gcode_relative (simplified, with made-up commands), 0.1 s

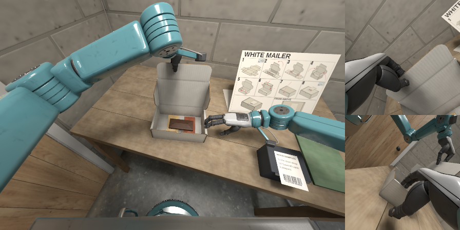R 437 -183 67, 11 49 -86, 16 85 50, 73, tips 15 3 124, 21 91 125, 4 91 125. L 579 -11 275, 27 -3 -96, -96 11 -27, 0, tips 15 -39 124, 21 -51 125, 4 -51 125. Base. Head 0 52. Camera 156 0 521, 62 0 -78, 0 -100 0

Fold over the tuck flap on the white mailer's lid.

T1 G91 G1 X0.0 Y0.0 Z0.0 A0.0 B0.0 C0.0 S58.1
T2 G91 G1 X-0.6 Y-0.2 Z0.4 A-0.2 B-3.4 C0.0 S0.0
